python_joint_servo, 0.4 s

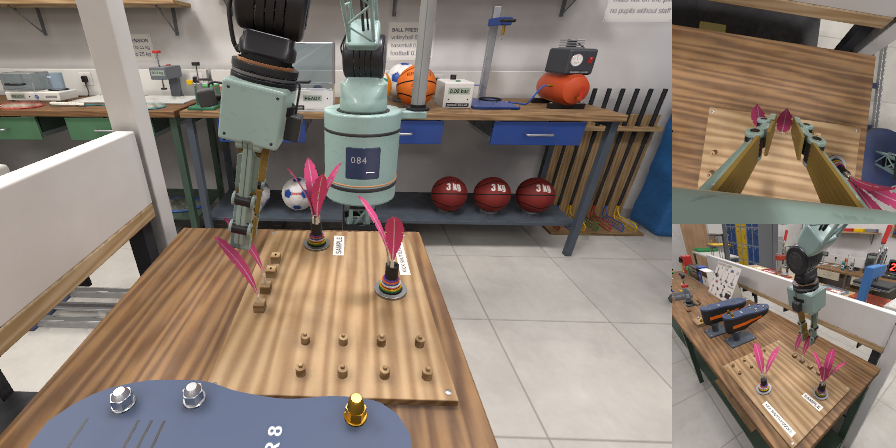R joints 11 46 92 -20 41 95, 862 -239 129, 0 -23 -97, -100 1 0, 31. Torso joints 167. Camera 1383 -77 411, -89 -1 -46, -2 100 0
arm.servo_j([0.193, 0.810, 1.600, -0.344, 0.721, 1.651])
arm.gripper.move(0.031)
torso.move(0.167)

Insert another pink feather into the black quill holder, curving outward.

arm.servo_j([0.193, 0.793, 1.601, -0.339, 0.734, 1.635])
